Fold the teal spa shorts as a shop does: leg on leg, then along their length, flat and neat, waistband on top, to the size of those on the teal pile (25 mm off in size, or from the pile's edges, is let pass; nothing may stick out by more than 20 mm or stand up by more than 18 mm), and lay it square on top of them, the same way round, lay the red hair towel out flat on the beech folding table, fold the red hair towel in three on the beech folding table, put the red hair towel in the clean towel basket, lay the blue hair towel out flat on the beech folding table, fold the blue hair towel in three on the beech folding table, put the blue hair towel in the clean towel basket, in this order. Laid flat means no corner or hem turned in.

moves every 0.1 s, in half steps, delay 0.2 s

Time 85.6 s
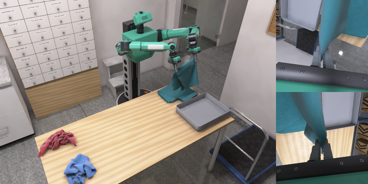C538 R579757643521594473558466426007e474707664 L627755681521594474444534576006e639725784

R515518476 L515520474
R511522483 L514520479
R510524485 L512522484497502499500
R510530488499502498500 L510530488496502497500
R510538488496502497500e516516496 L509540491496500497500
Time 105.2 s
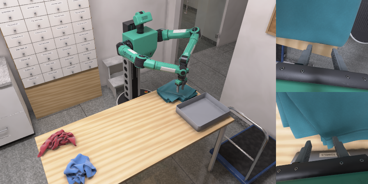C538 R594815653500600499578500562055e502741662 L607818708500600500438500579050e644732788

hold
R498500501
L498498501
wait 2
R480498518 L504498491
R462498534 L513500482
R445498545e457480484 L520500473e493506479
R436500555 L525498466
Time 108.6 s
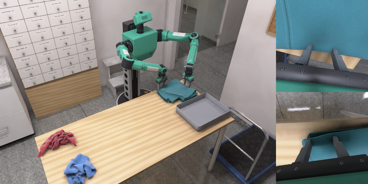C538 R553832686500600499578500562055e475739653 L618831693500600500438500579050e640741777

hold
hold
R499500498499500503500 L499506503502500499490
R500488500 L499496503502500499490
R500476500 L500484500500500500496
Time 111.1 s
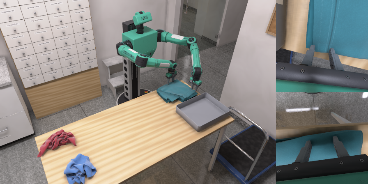C538 R579832706500600499579501562055e505741664 L633831676500600500438500578037e633749766

L501518502502500499503
hold
hold
L499516503499500498500
hold
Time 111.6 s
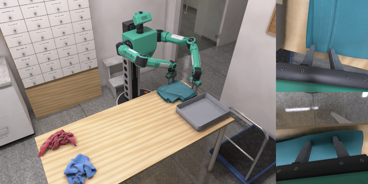C538 R579832706500600499579501562055e505741664 L633831676500600500438499578036e633749765

hold
R498500501 L499506503502500499514
R497482499 L499494503
R496458497 L498476501499500498500
R493434495e483462498 L496458502
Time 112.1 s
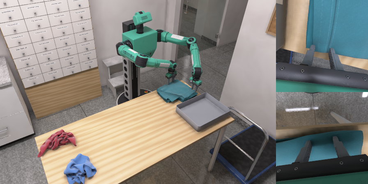C538 R579832706500600499579501562055e504741664 L632831676500600500438500578036e633749765

R490424490 L493446504
R489426483 L491444505
R488432473 L488446504
R488436461 L487448505
R485436451 L481450508
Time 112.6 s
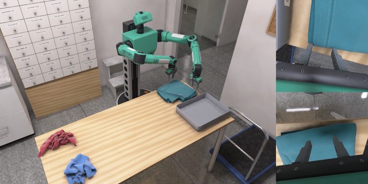C538 R578816703500600499578500562055e499732663 L632822676501600500438500578050e634743767

R484438445 L476450511
R483444439e461480491 L473452512
R483452439e464484492 L473456512
R485462447e469488494 L477466512
R487474459e479496495 L482476509
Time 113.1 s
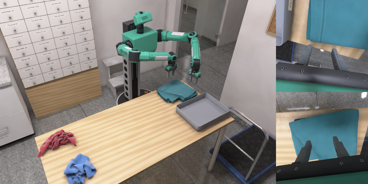C538 R574800690500600500578500562055e488725660 L627809678501600500438501578050e634735770

R493486479e492502498 L489488506
R497494495
L499498503
hold
hold
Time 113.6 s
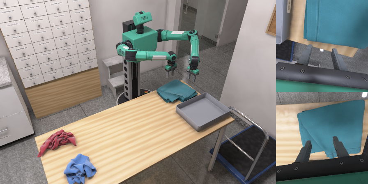C538 R572794680500600500578500562055e483723659 L623803680501600500438500578050e634732772

hold
R490492490 L488488516
R480484479 L479476532
R470474469 L472464545
R464470463 L468462554e513468536
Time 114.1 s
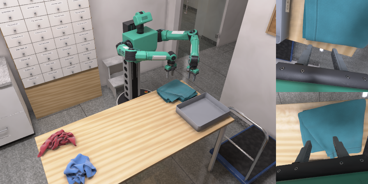C538 R571794679500600500579500562055e482723659 L622802682501600500438500578050e635731773

R462470459 L464460556
R463472461 L464460556
R469476467 L469464548
R477478474 L475472538
R486486487 L487484523
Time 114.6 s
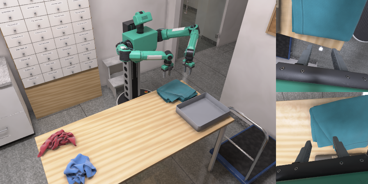C538 R562787669500600500579500562055e471722657 L614792695501600500438501578050e638723784

hold
R498500501
L498500501
hold
B500497500
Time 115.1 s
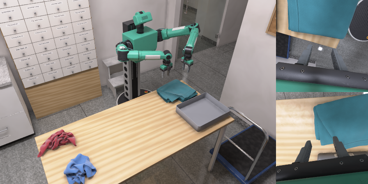C538 R559784666500600500579500562055e467722656 L611790699501600500438500578050e639720787

B499493500
B499488499
B499482498
B498477498
B498472499
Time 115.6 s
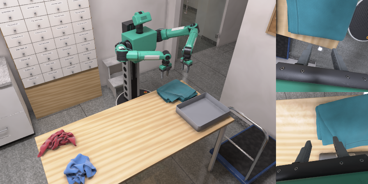C538 R556784664500600500579501562055e465722655 L608790697500600500438500578050e637720786

B497467498
B497462497
B496458497
B496453497
B496449496
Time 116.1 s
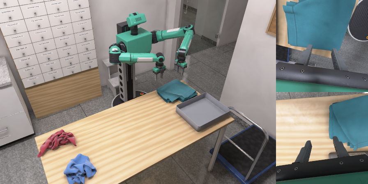C538 R541784654500600500579501561055e450722646 L593790687500600500439500579050e624720776

B496445496
B495442496
B495438496
B495435495
B494433495
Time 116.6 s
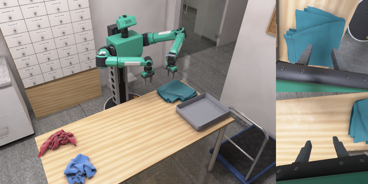C538 R515785638500600500580500560055e425722632 L568790669500600500440500580050e600720759

B494430495
B494428495
B494426495
B494425495
B494424495
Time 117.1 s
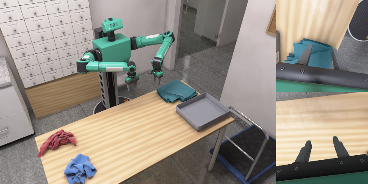C538 R481785617500600500581500559055e392722613 L534790648501600500441500581050e569720737

B494424495
B493424494
B493424494
B494424495
B494425495
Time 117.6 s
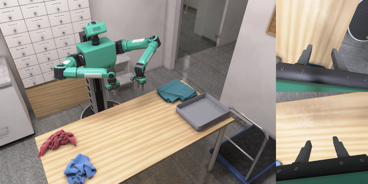C538 R447785597500600500582500557055e354722593 L501790627501600500443500582050e534720714

B494426495
B494428495
B494430495
B494433495
B495435496
